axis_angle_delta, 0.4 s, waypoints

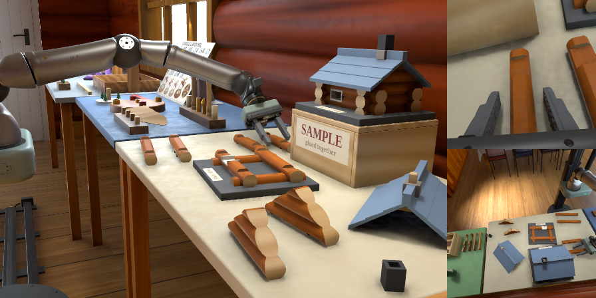R 770 -265 23, 10 -78 -62, -98 1 -18, 52. Base. Camera 119 -1352 317, 39 88 -25, 91 -41 1

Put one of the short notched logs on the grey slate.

position: 0.0 0.0 0.0; rotation: 0.28 0.80 -0.53 0.8; gripper: 1.9
base: 0.0 -0.1 0.0
